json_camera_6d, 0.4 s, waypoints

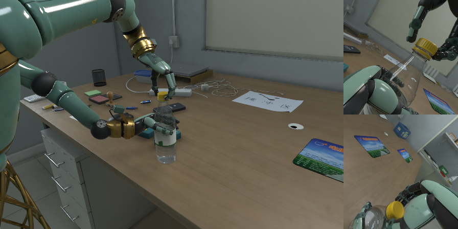R -24 -56 657, 4 92 39, 73 24 -64, 34, tips 13 14 105, 20 61 106, 5 61 105. L 3 34 688, 94 24 -23, -32 40 -86, 44, tips 12 -4 106, 16 -66 105, 1 -55 107. Camera 421, -4 -92 -40
{"right": {"position": [-0.024, -0.056, 0.657], "rotation": [0.678, -0.316, 0.663, 0.733, 0.240, -0.636], "gripper": 0.034, "thumb": [0.013, 0.014, 0.105], "index": [0.020, 0.061, 0.106], "middle": [0.005, 0.061, 0.105]}, "left": {"position": [0.003, 0.034, 0.688], "rotation": [0.116, -0.886, -0.450, -0.316, 0.396, -0.862], "gripper": 0.044, "thumb": [0.012, -0.004, 0.106], "index": [0.016, -0.066, 0.105], "middle": [0.001, -0.055, 0.107]}}

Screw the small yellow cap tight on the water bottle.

{"right": {"position": [-0.023, -0.057, 0.656], "rotation": [-0.033, -0.394, 0.918, 0.999, -0.046, 0.016], "gripper": 0.041, "thumb": [0.012, 0.012, 0.105], "index": [0.020, 0.066, 0.106], "middle": [0.006, 0.066, 0.105]}, "left": {"position": [0.003, 0.038, 0.690], "rotation": [0.123, -0.886, -0.447, -0.316, 0.392, -0.864], "gripper": 0.030, "thumb": [0.010, -0.033, 0.105], "index": [0.017, -0.057, 0.106], "middle": [0.004, -0.035, 0.099]}}
